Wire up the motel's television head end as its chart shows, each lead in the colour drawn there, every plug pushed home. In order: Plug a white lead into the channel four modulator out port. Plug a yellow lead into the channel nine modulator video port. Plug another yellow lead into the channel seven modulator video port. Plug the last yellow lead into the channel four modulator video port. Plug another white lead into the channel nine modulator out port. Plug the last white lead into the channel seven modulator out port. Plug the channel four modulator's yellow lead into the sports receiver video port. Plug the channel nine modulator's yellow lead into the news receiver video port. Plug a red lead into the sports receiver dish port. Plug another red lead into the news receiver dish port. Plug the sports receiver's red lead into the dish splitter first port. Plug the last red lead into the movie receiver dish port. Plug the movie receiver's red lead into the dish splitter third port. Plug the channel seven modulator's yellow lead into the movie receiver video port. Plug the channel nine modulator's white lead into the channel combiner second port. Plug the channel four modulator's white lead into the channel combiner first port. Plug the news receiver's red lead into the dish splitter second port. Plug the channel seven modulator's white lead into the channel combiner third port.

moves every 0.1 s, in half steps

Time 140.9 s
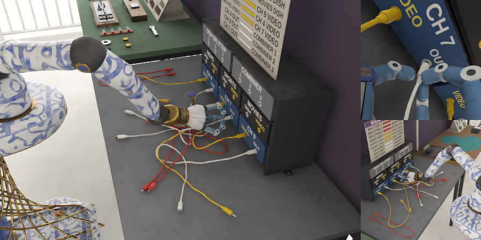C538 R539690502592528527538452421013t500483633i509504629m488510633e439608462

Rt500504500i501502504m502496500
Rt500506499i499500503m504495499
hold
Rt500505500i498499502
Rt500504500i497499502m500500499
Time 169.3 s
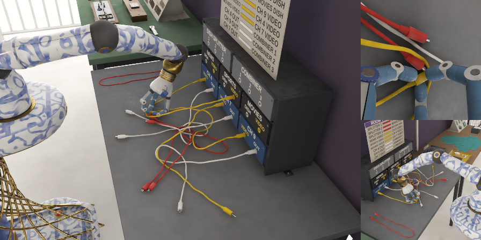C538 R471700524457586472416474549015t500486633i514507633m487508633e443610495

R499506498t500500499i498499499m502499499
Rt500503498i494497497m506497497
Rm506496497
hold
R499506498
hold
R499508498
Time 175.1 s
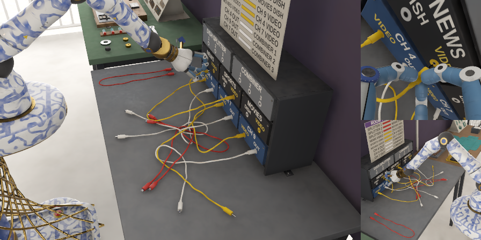C538 R522668549578559523553460425009t500487633i508504630m488508633e427575501

R508498501i500500501
R507502499
R506506498
R506504498
R506502498
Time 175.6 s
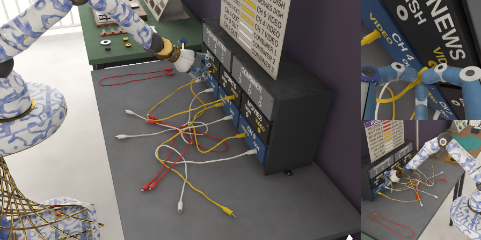C538 R524669549578559523553460425009t500487633i509504631m488508633e428576502

R506502498t500506496i499500500
R505504496
R506504498
R506504498
R504502499503500487500i498500500
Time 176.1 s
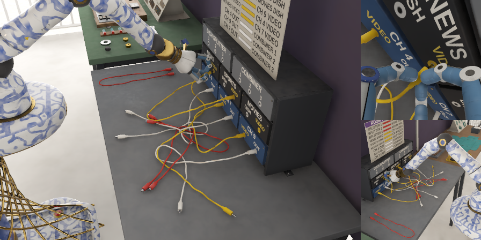C538 R525670548578558523552459425009t500487633i508504630m488507633e429578501

R504498499506500476500t500507495i497499499
R504492499510500471500i496499499m509492492
R503490500510500468500t500508495
R503490500510500468500m509492492
R503492500508500470500i499499500
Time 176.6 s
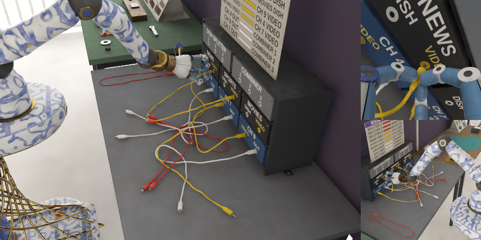C538 R526668548590534526540453421007t500486633i506503629m488507633e434584494

R504494502506500479500
R507496502
R507496502
R510496502
R510498502
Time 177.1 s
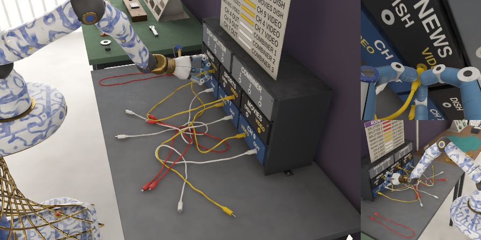C538 R527667548592528527538452421007t500486633i506503630m488507632e436587493

R507500499
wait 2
Rt500506496i499499499m507493495
R502500499500500500500t500502499m502497499
R496500498t500499500i501500500m499500500
R490502498t500499500i501501500m499501500
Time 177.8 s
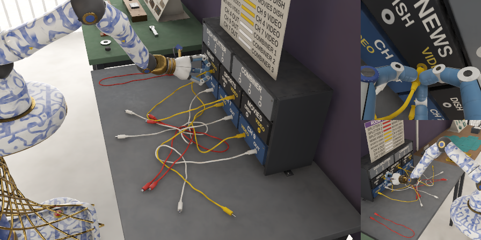C538 R527667548592528527538452421008t500486633i506503630m488508633e436587493

R487504497t500498500i502502501m498501500
R486504496t500500499i500501500m500500499
R490504498t500499500i502501500m499500500
R496502498
R499502498t500499500i502501500
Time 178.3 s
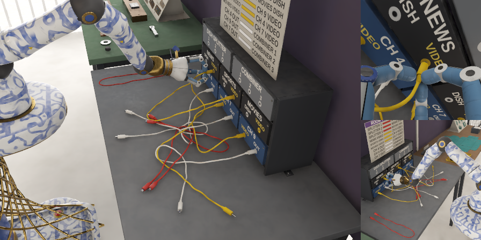C538 R524668547592528527538452421012t500484633i509505630m487508633e435587493

Ri504502501
Ri504503502
Rt500504500i500500502m502498500
Rt500505500i497499502m504497500
Rt500505500
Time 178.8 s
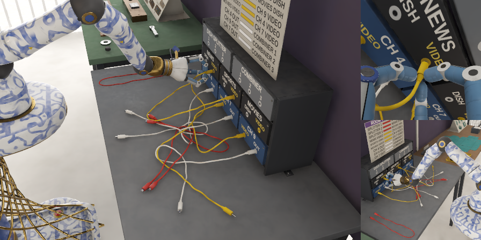C538 R524669547592528527538452421011t500486633i511506632m488507633e435587493

Rt500505500i496498500m505497500
Rt500500499i500500499m505497500
R500500500t500501499i498499499m501499499
Rt500505497i493496495m506496495
Rt500509495i489494492m509495492
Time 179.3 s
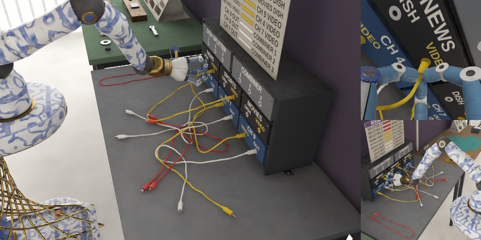C538 R524668547592528527538452421006t500488633i510506633m491505633e435587493

hold
R503500500i489493492
R506498501
R510498502m510494492
R513498503t500509494i487492490m511493491
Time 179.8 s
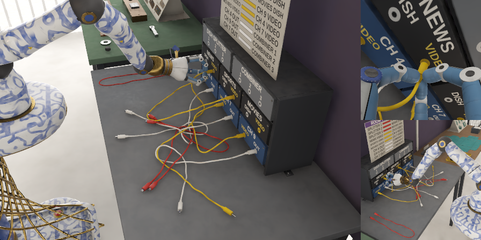C538 R524668547592528527538452421005t500490632i509506633m491505632e435587493

R517500504i486491489m512493490
R519500505t500510494m513492490
R522500505t500510494
R519502505
R519504505
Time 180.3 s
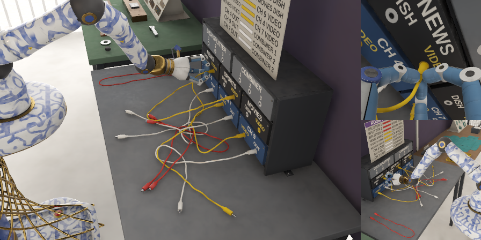C538 R526668548592528527538452421005t500490632i509506632m491505632e436588493

R518506503
R515504503
R511502501
hold
hold
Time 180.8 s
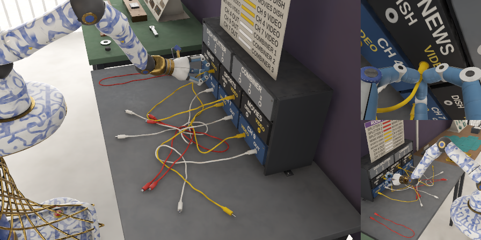C538 R526668548592528527538452421005t500490632i509506632m491505632e436588493

hold
Rt500506496i491494492m508495493
Rt500498499i500499497m500500498
Rt500493501i506503500m494504501
Rt500492502i507504501m493504502
Rt500492503i507504502m492505503
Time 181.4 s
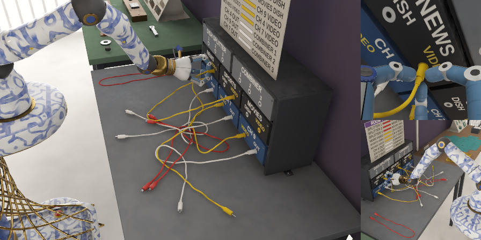C538 R527668548592528527538452421017t500483632i514508632m486508632e436588493

Rt500497501m496502501
Ri501500500
R497500500t500499500i502501500m498501500
R486494496t500497500i503501500m497501500
R474484493
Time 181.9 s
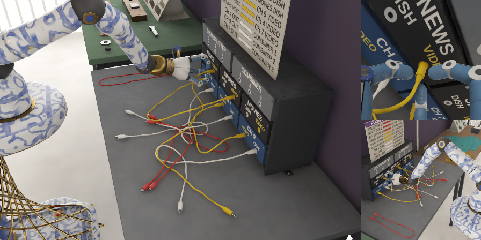C538 R525667547592528527538452421026t500479633i518510633m482510633e436587493

R463470490e483466483
R453460484
R442454478498508507500
R430458470496516517500
R414482460496526527500
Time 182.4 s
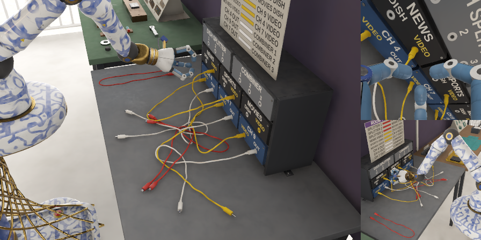C538 R509658541591536519535454419028t500478633i519511633m481511633e426572491

R401510447495534535500
R398530440495538541500
R398542437497542547500
R401554437501544548500
R407562442504542546500e484488503
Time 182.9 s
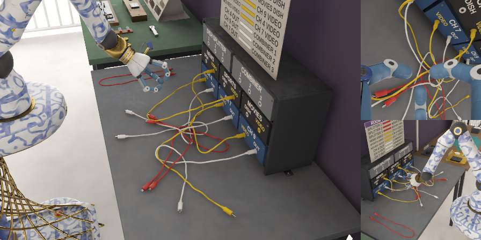C538 R482670523573568490521464409028t500478633i519511633m481511633e412559495

R420566447506538539500e503502495
R436568454507530533500
R452566464505522525500
R467560473504516517500
R478548480503510510500
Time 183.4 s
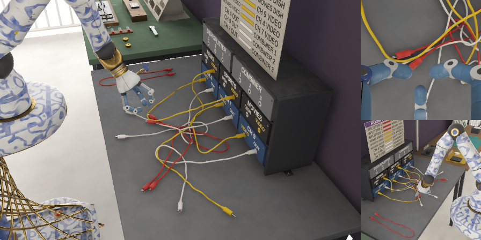C538 R467687513552583480508472404028t500478633i519511633m481511633e417563493

R486536486
R492520494
hold
hold
R500500500
Rt500498500i501501500m499501500
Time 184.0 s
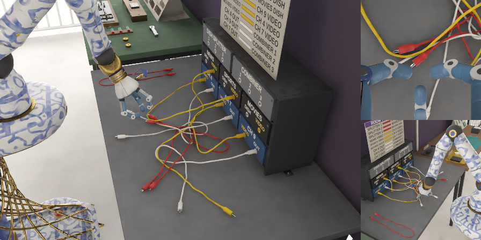C538 R466691512551584480507473404028t500478633i519511633m481511633e420565493

R502500496500494503500t500494500i505503500m495503500
R503500495498488504500
R505500493498480504500
R505502493497474505500
R504502492497470505500
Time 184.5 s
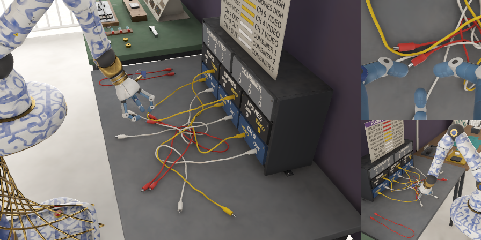C538 R467691510550585486524471407040t500472633i524514633m476513633e419564490

R505502491497468505500
R506504492497470505500
R505506493497474505500
R504508492498480504500e505504481
R505510491500488503500e507508481
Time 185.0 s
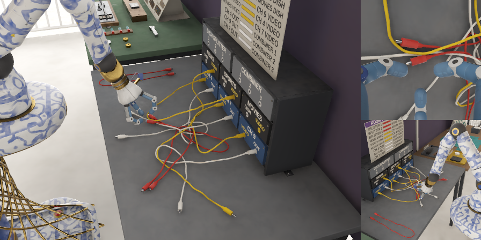C538 R468693508549587496547470417040t500472633i524514633m476514633e419564486

R503514495e513512487
R502518499e515516493
R500520500e516518494
R499518498e515516496
R499518498e517518496
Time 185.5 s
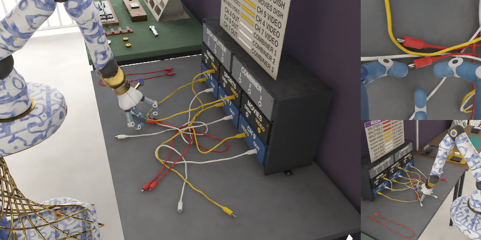C538 R468698508548588496547470417040t500472633i524514633m476514633e422568484

R501518502e516518497
R505512506e511514504
R509504511e505506509
R515504511497508497500e508508516
R516502510497516497500t500501500i499500500m501500500
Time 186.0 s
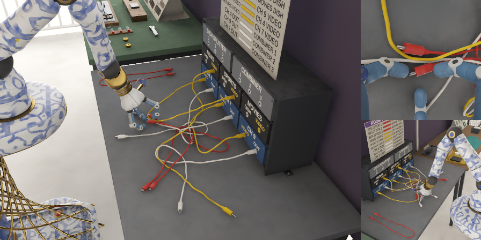C538 R470699510549587495544470416039t500473632i524514633m476514633e425570485

R515502506497524497500
R513504500497530497500t500503501i497499500m503499500
R512504498499534498500t500502500i498499499m503498499
R513506497499534498500t500504499i494496497m506496497
R513508497505534496500t500507496i490494494m510494494
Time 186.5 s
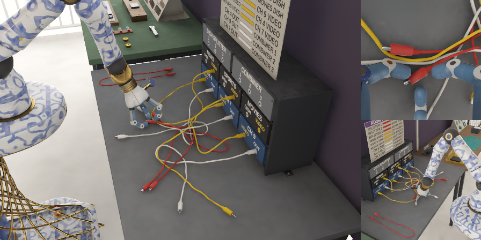C538 R473700510546587483520471406030t500477631i520512631m480511631e426572491

R510508497509532495500t500509496i487493493m513493492
R506508498507520496500t500508496i490494494
Rt500506498i494496497m507496497
Rt500495504i508505507m491504507
Rt500494505m487504509
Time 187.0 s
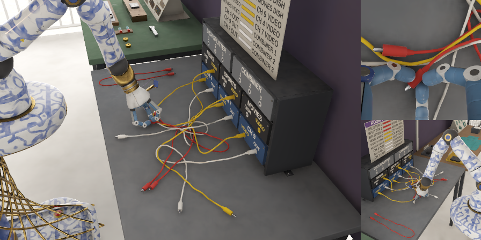C538 R474701509546587482508476403016t500482630i512507628m487508629e427574491

Rt500493505m486505508
Rt500493504i505503503m495502502
Ri502501500
Rt500494503i501500500
hold
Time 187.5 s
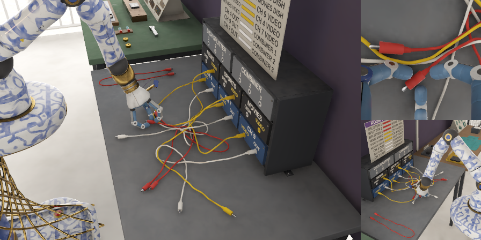C538 R474700509546587481508475403028t500479632i519511633m481511632e427573491

Rm497501501
Rt500494503
hold
R500504503498502501500
R500504503498506501500
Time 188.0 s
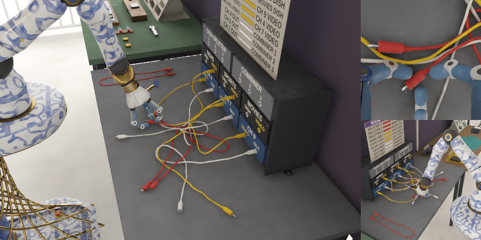C538 R474700509545587481507475403029t500478632i519511633m480512633e427573491

R500504503499506498500
R498506504499506498500t500497503i499499500m499500501
Rt500504501i496497500m504497500
Rt500505500
R501506502i495498500m504497500
